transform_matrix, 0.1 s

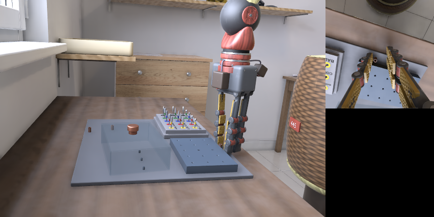R 408 119 31, -1 0 -100, -54 84 0, 31. Camera 546 726 251, 2 -97 -24, -100 -4 6
matrix: -0.840 -0.542 -0.007 0.408 -0.542 0.840 -0.001 0.119 0.007 0.003 -1.000 0.031; gripper: 0.031

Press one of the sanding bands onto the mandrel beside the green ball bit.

matrix: -0.840 -0.542 -0.005 0.408 -0.542 0.840 -0.001 0.119 0.005 0.002 -1.000 0.031; gripper: 0.000
